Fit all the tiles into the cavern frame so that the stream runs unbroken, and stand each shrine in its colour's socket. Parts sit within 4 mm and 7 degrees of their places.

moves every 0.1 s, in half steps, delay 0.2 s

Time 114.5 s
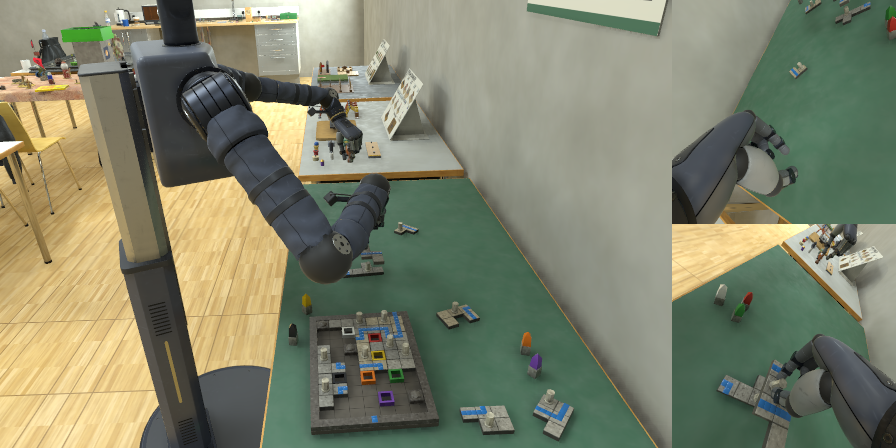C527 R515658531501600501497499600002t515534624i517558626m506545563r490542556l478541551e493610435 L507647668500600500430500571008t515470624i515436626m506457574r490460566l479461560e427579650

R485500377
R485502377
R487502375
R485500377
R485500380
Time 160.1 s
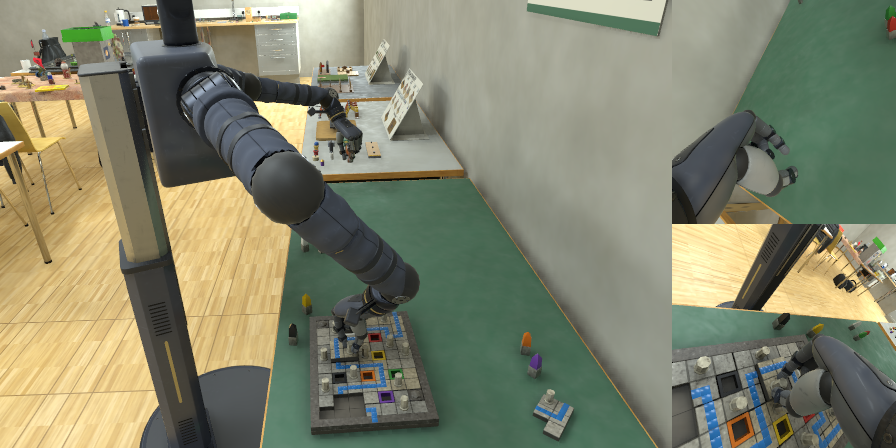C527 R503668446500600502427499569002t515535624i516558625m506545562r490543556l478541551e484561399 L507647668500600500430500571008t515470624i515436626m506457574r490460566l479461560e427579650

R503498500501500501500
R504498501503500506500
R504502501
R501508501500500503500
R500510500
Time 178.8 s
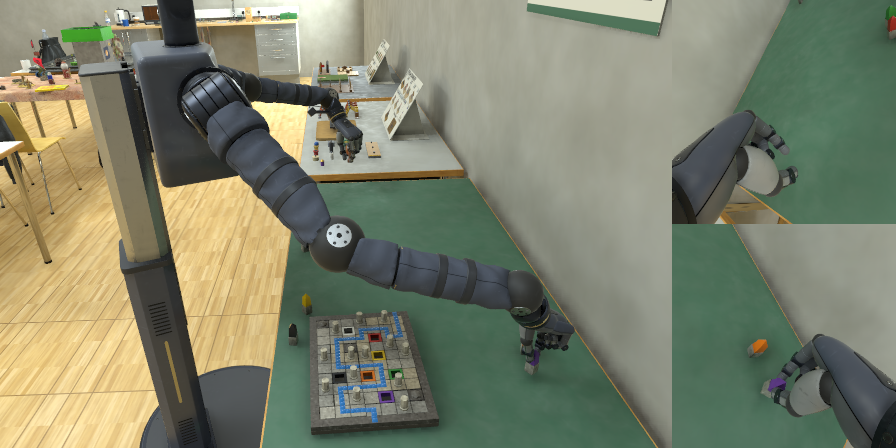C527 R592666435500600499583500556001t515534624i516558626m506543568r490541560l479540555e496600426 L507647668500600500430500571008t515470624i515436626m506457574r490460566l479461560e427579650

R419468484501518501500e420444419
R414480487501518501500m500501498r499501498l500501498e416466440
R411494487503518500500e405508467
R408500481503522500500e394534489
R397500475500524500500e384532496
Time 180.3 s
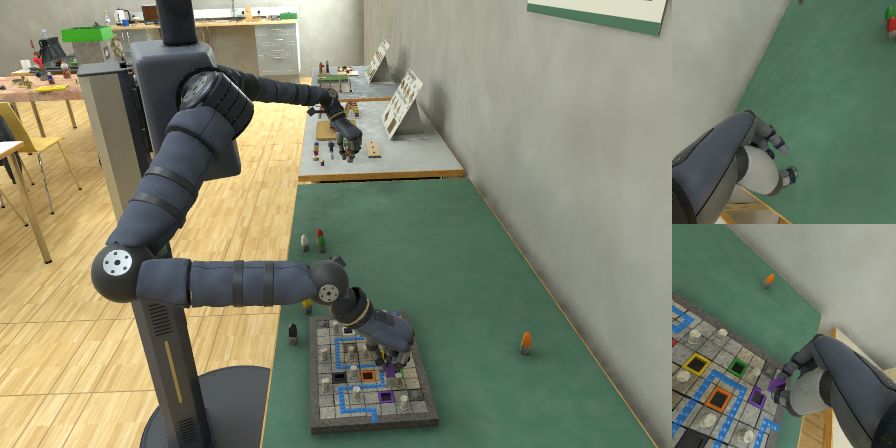C527 R520661419502600499600498503002t515534624i516558626m507545564r490542556l478542551e416600411 L507647668500600500430500571008t515470624i515436626m506457574r490460566l479461560e427579650

R500512500
R500506500
hold
hold
hold
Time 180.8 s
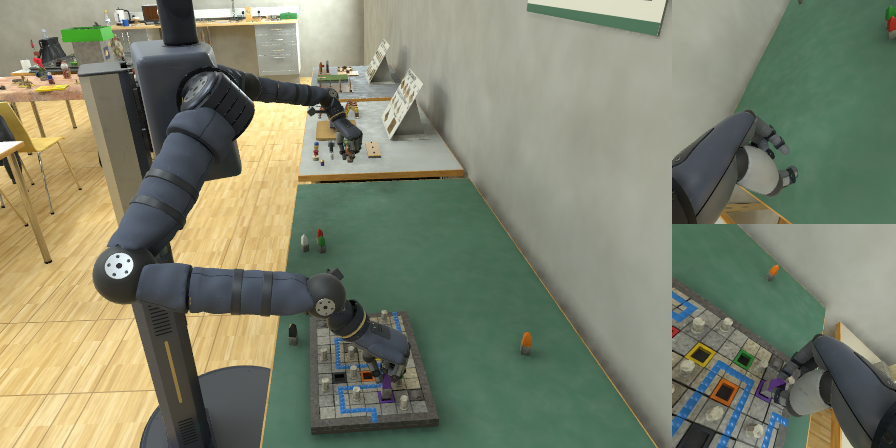C527 R519665419502600499600499503002t515534624i516558626m507545564r490542556l478542551e417601412 L507647668500600500430500571008t515470624i515436626m506457574r490460566l479461560e427579650

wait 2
R500502500
R500506500501500499500
R500510500
R500510500
R500508500
R500508500
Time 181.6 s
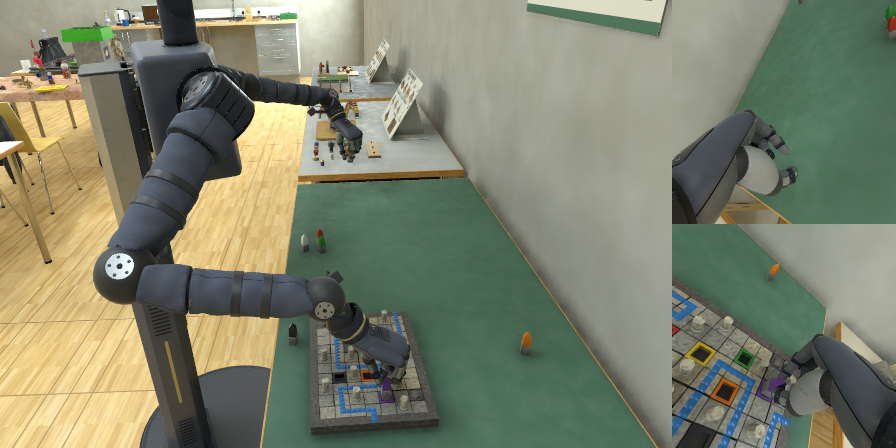C527 R520666419502600499600498503002t515534624i516558626m507545564r490542556l478542551e417601412 L507647668500600500430500571008t515470624i515436626m506457574r490460566l479461560e427579650

R500506500
hold
hold
R500500500t503516495i503484494m500500499r500501500
Rt501507498i501493498
Rt500499500i500501500m500500501r500499500
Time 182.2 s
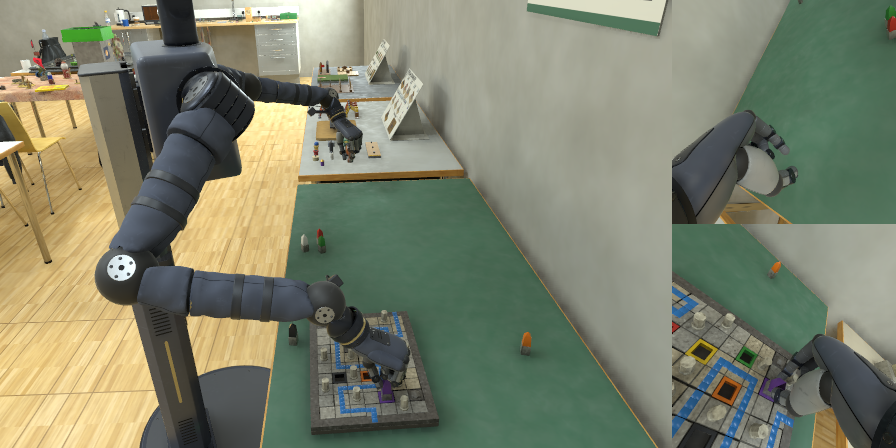C527 R520668419502600499600498503002t515534624i516558626m507545564r490542556l478542551e417602412 L507647668500600500430500571008t515470624i515436626m506457574r490460566l479461560e427579650

Rt500498500i500502500m500500501r500499500
Rt500497500i500503500
Rt500496500i499503500
Ri499504500m500499503r500500503l500499501
Rt500499500m500499505r500499504l501498505
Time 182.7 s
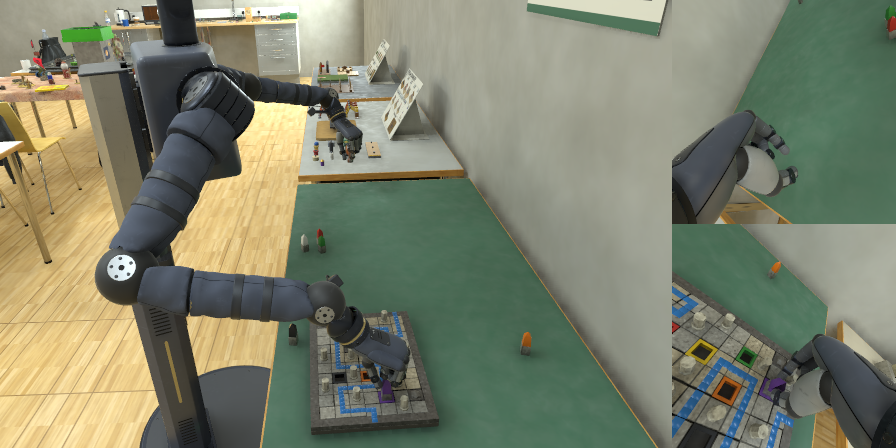C527 R520668419502600499600498503006t515531625i516561626m507545564r490542556l478542551e417602412 L507647668500600500430500571008t515470624i515436626m506457574r490460566l479461560e427579650

Rm500500505r500499508l500499503
Rm500500504l501498505
Rm500501504l500499504
R500492500m500500502r500500502
R500478500m500500502r500500502l500500502
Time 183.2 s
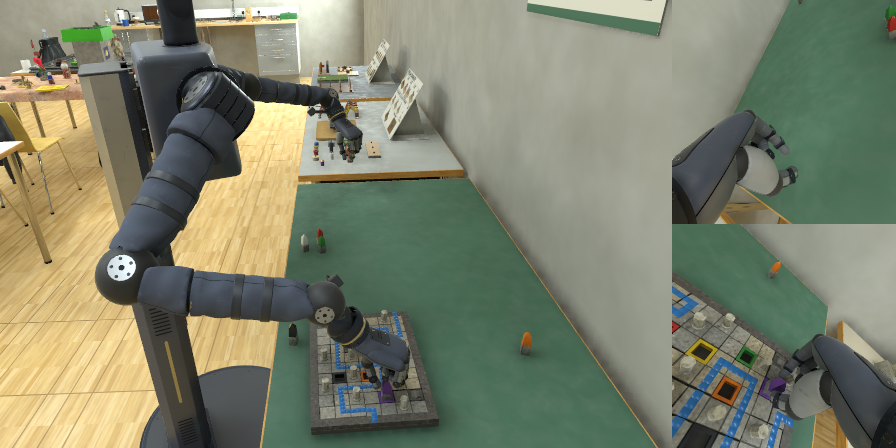C527 R520668419502600499600498503010t515530625i515564626m507544570r490540564l478540556e417602412 L507647668500600500430500571008t515470624i515436626m506457574r490460566l479461560e427579650

R499468504500498500500m499500502
R494464514500494500500l501500501
R487474535499486501500m500500502
R481490561500476500500
R473498586501466501500
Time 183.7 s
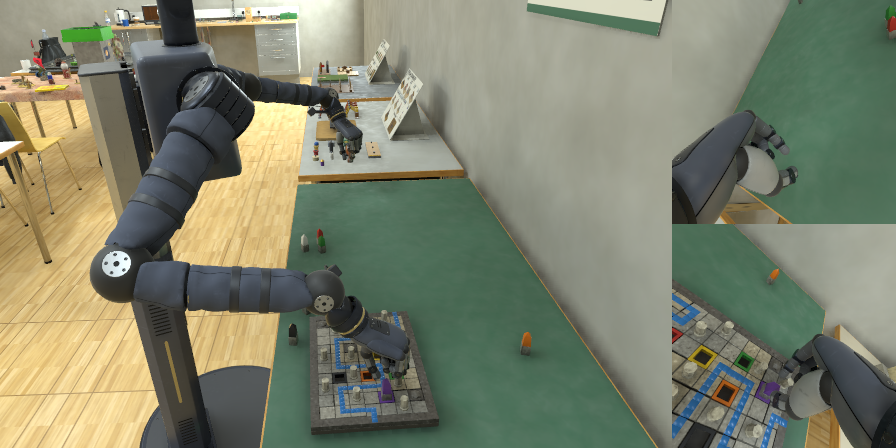C527 R519662420502600499600498505010t515530625i515564626m506544573r490540566l478539559e416599411 L507647668500600500430500571008t515470624i515436626m506457574r490460566l479461560e427579650

R468500604501458501500
R465500613500454500500
R465500616500454500500
R464500617501454501500
R465500616501452501500
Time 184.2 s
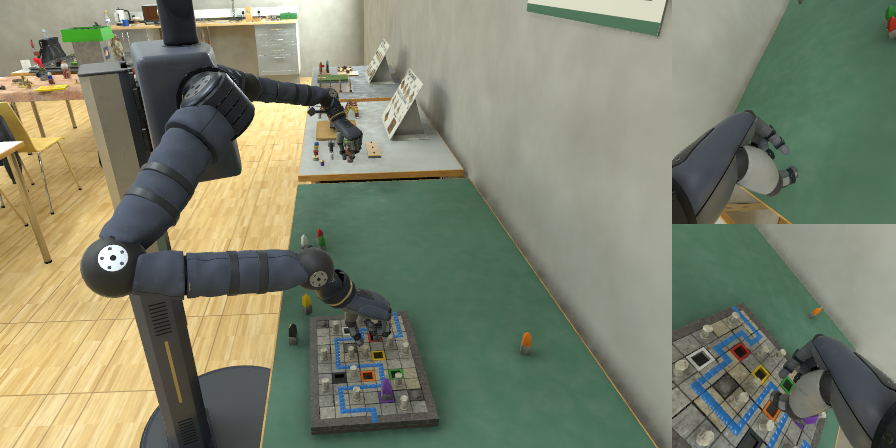C527 R510660447502600499591498542009t515530625i515564626m507544574r490540566l479539559e416595408 L507647668500600500430500571008t515470624i515436626m506457574r490460566l479461560e427579650

R464500614501452501500
R464500614501454501500
R465500616501454501500e558538510
R465500616500454500500
R465500616500454500500
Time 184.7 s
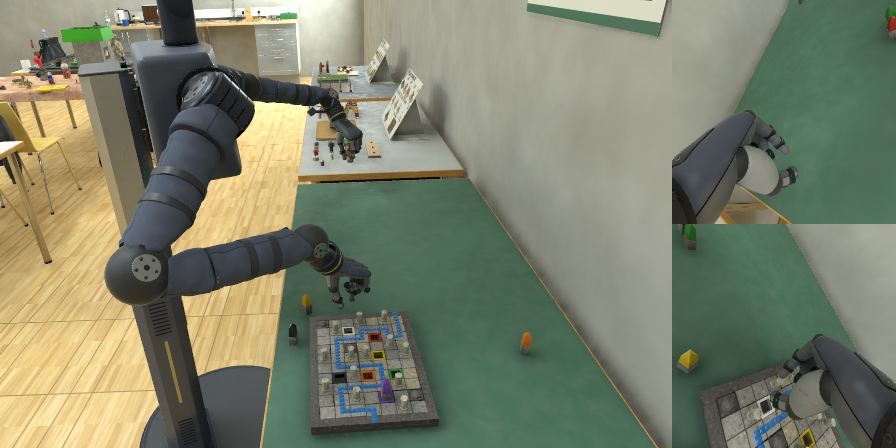C527 R501660476501600500567499574009t515530625i515564626m507544574r490540566l479539559e426598406 L507647668500600500430500571008t515470624i515436626m506457574r490460566l479461560e427579650

R465500616501454501500
R465500616501454501500e570566557
R465500616501454501500e567570574
R465500616501452501500e567566585
R467500617501452501500e564558597
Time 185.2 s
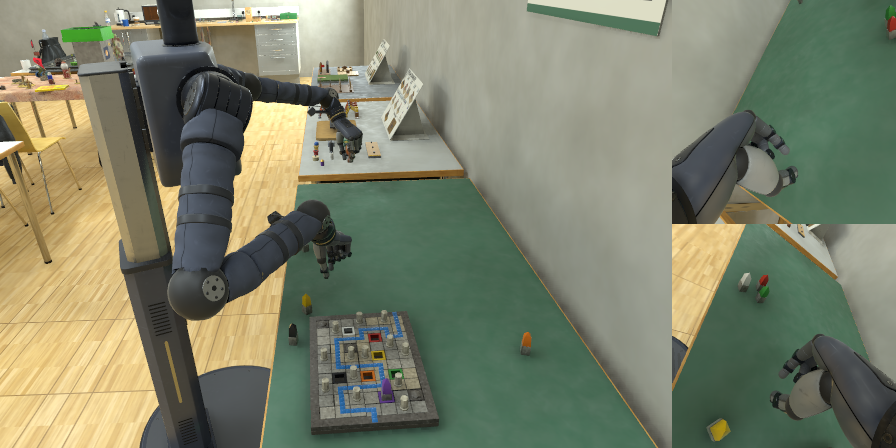C527 R491660508501600500530500596009t515530625i515564626m507544574r490540566l479539559e444614416 L507647668500600500430500571008t515470624i515436626m506457574r490460566l479461560e427579650

R465500619501454501500
R465500619500454500500
R465500616499454501500
R467500614500456503500
R470502600501460501500e536512608
